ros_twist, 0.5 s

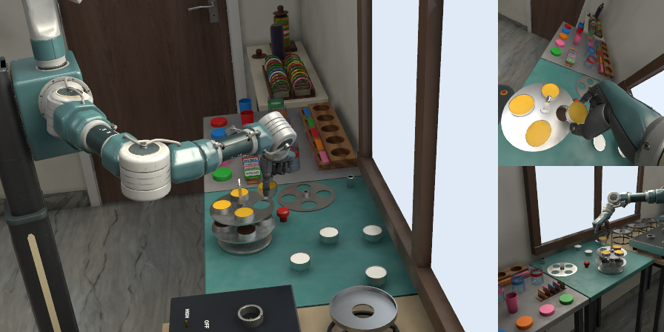R 485 -285 961, -14 9 -99, 50 86 0, 28, tips 15 16 124, 15 74 125, 7 45 63, -10 41 57, -22 41 51. Base. Camera 23 -1631 1745, 26 85 -46, 94 -34 -9

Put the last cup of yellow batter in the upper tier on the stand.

twist: {linear: {x: -0.012, y: 0.021, z: -0.026}, angular: {x: 0.00, y: 0.00, z: 0.00}}
gripper: {position: 0.013}
thumb: {thumb_x: 0.000, thumb_y: 0.000, thumb_z: 0.000}
index: {index_x: 0.000, index_y: 0.000, index_z: 0.000}
middle: {middle_x: 0.000, middle_y: 0.000, middle_z: 0.000}
ring: {ring_x: 0.001, ring_y: 0.003, ring_z: -0.002}
little: {little_x: 0.000, little_y: 0.000, little_z: 0.000}
cmd_vel: {linear: {x: 0.000, y: 0.000}, angular: {z: 0.000}}
